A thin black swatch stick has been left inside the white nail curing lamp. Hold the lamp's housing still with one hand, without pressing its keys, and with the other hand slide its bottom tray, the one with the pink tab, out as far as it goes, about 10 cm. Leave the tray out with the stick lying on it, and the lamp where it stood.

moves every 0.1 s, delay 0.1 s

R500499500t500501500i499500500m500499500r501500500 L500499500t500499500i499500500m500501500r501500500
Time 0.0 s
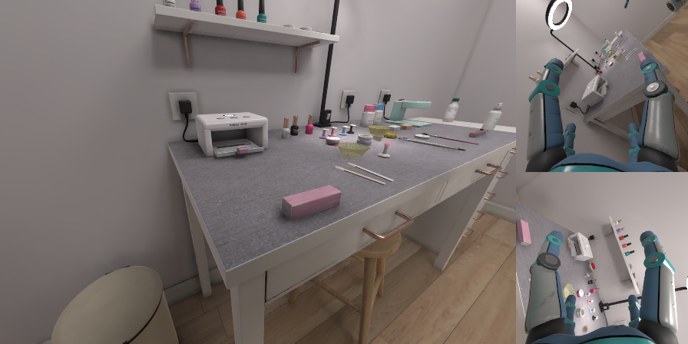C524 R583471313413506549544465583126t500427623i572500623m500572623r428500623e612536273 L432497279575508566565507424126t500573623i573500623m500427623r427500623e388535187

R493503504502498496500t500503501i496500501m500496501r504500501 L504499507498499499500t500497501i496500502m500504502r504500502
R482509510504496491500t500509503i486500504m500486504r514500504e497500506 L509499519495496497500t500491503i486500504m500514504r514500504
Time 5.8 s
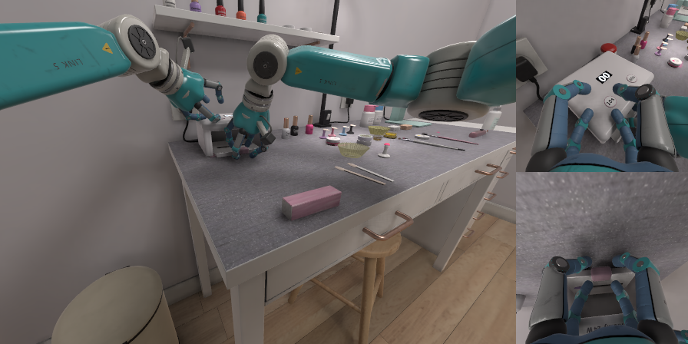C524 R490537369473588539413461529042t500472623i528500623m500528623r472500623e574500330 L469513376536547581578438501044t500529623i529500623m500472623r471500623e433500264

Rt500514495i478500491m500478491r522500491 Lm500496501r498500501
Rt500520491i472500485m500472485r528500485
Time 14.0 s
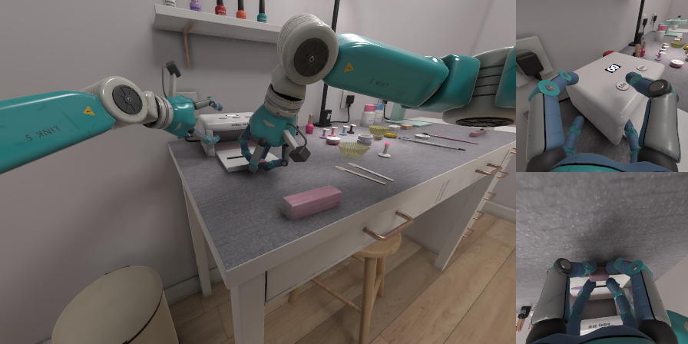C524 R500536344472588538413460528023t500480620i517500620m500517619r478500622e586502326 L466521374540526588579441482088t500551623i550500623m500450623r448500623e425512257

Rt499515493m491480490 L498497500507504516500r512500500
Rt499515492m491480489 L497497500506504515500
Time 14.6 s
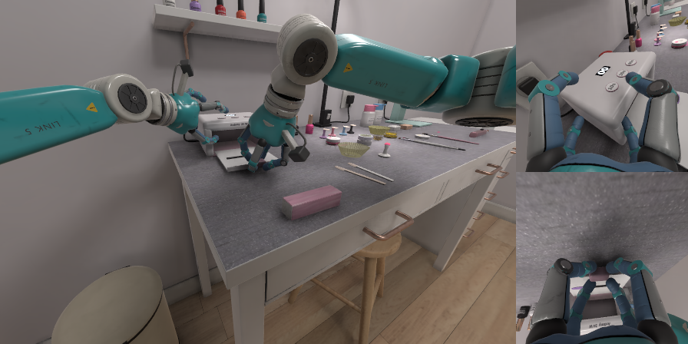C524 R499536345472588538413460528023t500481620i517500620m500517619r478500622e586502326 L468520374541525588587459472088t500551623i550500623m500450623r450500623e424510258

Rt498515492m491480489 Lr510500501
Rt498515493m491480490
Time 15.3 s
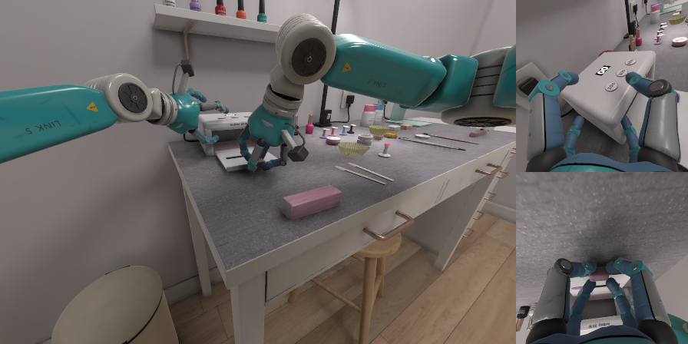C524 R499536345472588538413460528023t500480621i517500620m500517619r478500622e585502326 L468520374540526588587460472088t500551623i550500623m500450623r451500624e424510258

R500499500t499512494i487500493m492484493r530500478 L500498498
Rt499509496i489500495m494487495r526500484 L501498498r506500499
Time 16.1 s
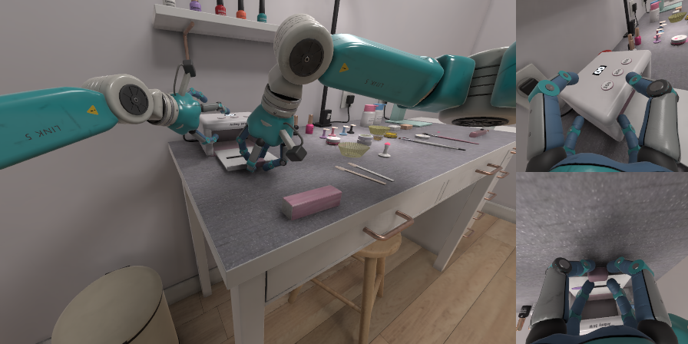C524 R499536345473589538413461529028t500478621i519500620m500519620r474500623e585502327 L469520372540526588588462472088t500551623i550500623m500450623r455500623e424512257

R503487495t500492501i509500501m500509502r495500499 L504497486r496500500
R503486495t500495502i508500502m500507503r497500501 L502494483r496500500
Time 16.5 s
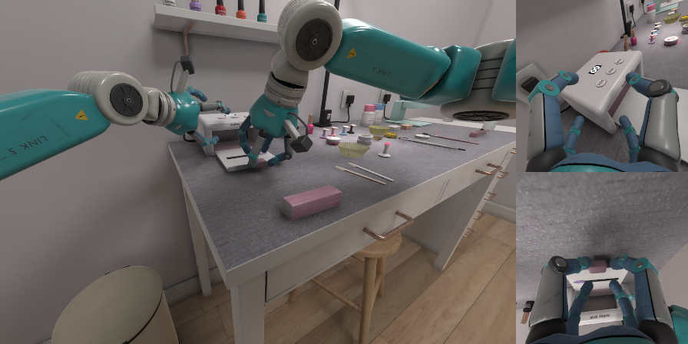C524 R500530343473588538413461530042t500471623i527500622m500526622r471500623e585498327 L469519365539526588588462472088t500551623i550500623m500450623r451500623e422519252

R504467494t500494500i508500501m500508501r495500500 L491484473e488516483
R505464493t500498500i504500500m500504500r498500500 L488482472r499500500
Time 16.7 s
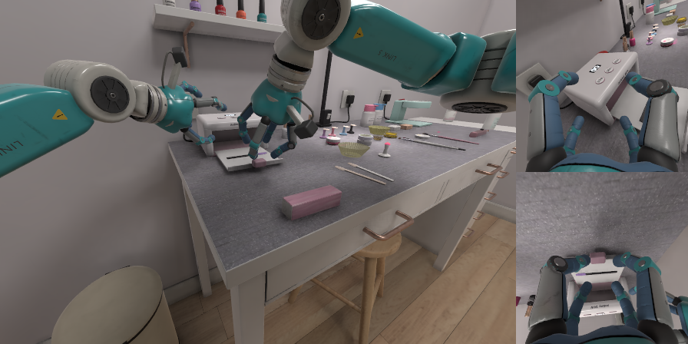C524 R501523342473588538413461529049t500468623i531500623m500531623r468500623e585495329 L467515359539526588588462472088t500551623i550500623m500450623r450500623e419522249

R505464493t500495500i506500500m500506500r495500500e500476506 L490483476
R505464493i504500500e502472506 L492486481
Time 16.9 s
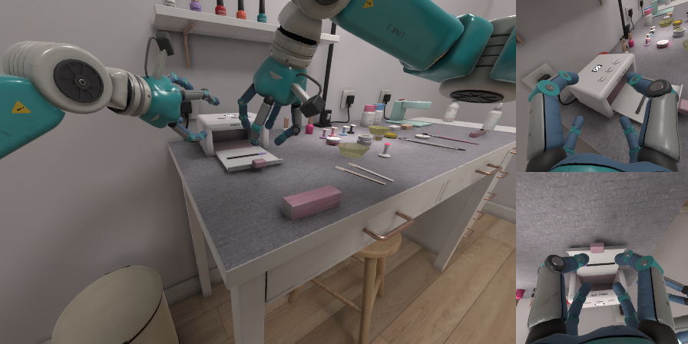C524 R502516340473588538413461530054t500466623i534500623m500533623r467500623e585490330 L465512353539526588588462472088t500551623i550500623m500450623r450500623e416524246

R503475496e500480503 L495490488
R502490498
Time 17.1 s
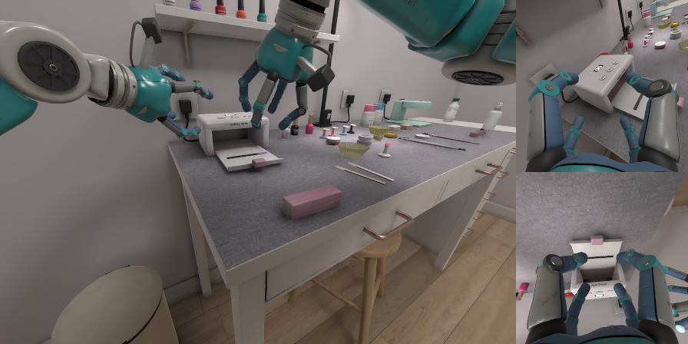C524 R503510339473588538413461529059t500464623i536500623m500536623r464500623e585485331 L464510350539526588588462472088t500551623i550500623m500450623r450500623e414525245

R501498499
hold
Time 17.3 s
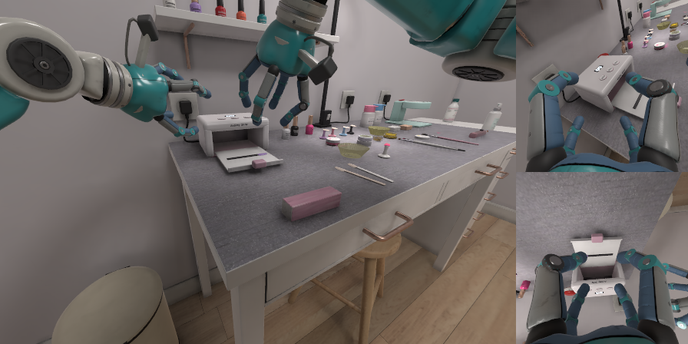C524 R503510339473588538413461530060t500463623i536500623m500536623r463500623e585485331 L464511351539526588588462472088t500551623i550500623m500450623r450500623e414525244

L501498499501500500500
L501498499
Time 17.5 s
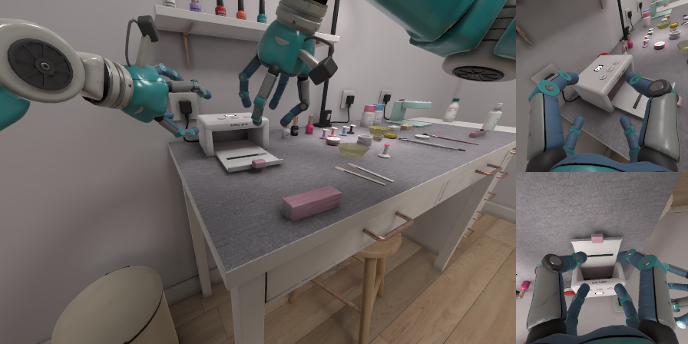C524 R503510339473588538413461530060t500463623i536500623m500537623r463500623e585485331 L464510350539526588588462472088t500551623i550500623m500450623r450500623e414525244

hold
hold
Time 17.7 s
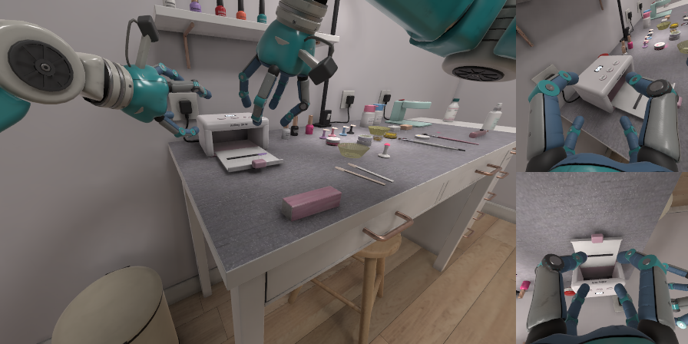C524 R503510339473588538413461530060t500463623i536500623m500537623r463500623e585485331 L464510350539526588588462472088t500551623i550500623m500450623r450500623e414525244

hold
hold
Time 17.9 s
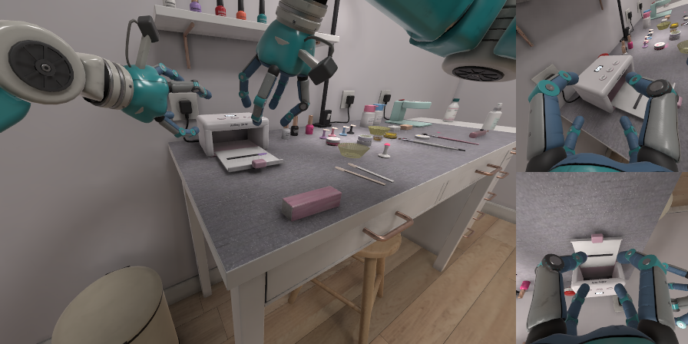C524 R503510339473588538413461530060t500463623i536500623m500537623r463500623e585485331 L464510350539526588588462472088t500551623i550500623m500450623r450500623e414525244

hold
hold
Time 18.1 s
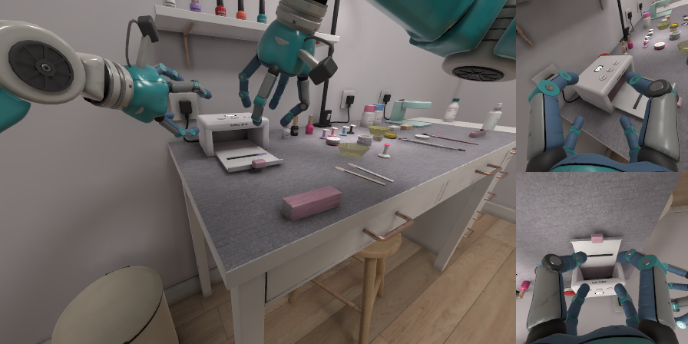C524 R503510339473588538413461530060t500463623i536500623m500537623r463500623e585485331 L464510350539526588588462472088t500551623i550500623m500450623r450500623e414525244

hold
hold
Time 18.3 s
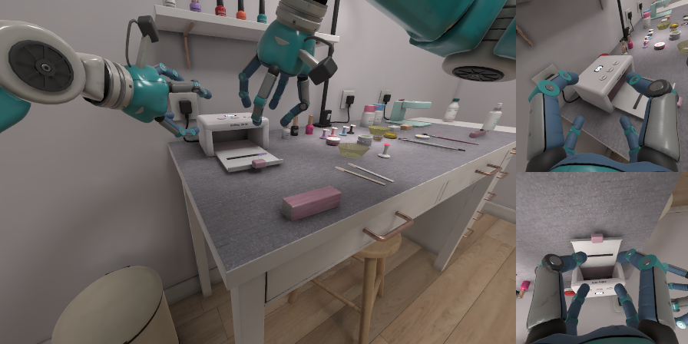C524 R503510339473588538413461530060t500463623i536500623m500537623r463500623e585485331 L464510350539526588588462472088t500551623i550500623m500450623r450500623e414525244

done
